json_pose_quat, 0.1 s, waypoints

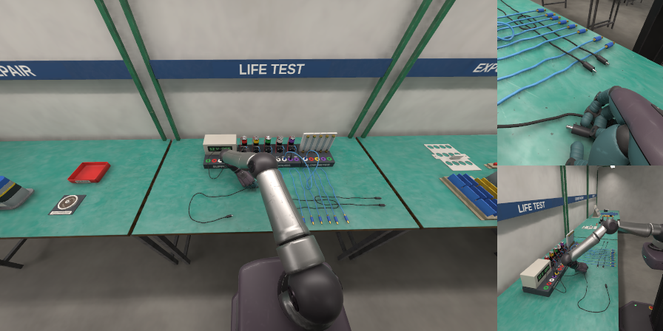R 595 97 0, 22 -43 -88, -89 -45 0, 11, tips 18 29 107, 17 66 108, 6 44 74, -10 40 66, -22 39 59. Base. Camera 23 153 785, 67 -2 -74, -3 -100 0
{"arm": {"position": [0.595, 0.097, 0.000], "rotation": [0.132, 0.826, -0.506, 0.211], "gripper": 0.011, "thumb": [0.018, 0.029, 0.107], "index": [0.017, 0.066, 0.108], "middle": [0.006, 0.044, 0.074], "ring": [-0.010, 0.040, 0.066], "little": [-0.022, 0.039, 0.059]}, "base": [0.000, 0.000, 0.000]}

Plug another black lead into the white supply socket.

{"arm": {"position": [0.593, 0.103, 0.018], "rotation": [0.131, 0.826, -0.506, 0.212], "gripper": 0.012, "thumb": [0.017, 0.028, 0.106], "middle": [0.006, 0.044, 0.073], "ring": [-0.010, 0.039, 0.064], "little": [-0.021, 0.039, 0.059]}}
